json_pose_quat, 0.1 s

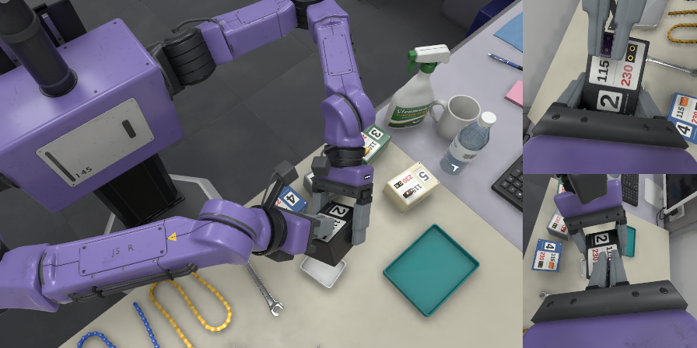R 528 229 259, 16 71 -68, 82 29 50, 9. L 537 267 194, 58 -49 -65, -81 -30 -50, 75. Camera 674 32 897, -39 24 -89, 59 81 -4
{"right": {"position": [0.528, 0.229, 0.259], "rotation": [0.118, -0.456, -0.795, -0.382], "gripper": 0.009}, "left": {"position": [0.537, 0.267, 0.194], "rotation": [0.004, -0.687, 0.593, -0.419], "gripper": 0.075}}

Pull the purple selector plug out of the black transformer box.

{"right": {"position": [0.527, 0.226, 0.263], "rotation": [0.140, -0.445, -0.790, -0.398], "gripper": 0.000}, "left": {"position": [0.539, 0.266, 0.193], "rotation": [0.006, -0.691, 0.593, -0.414], "gripper": 0.064}}
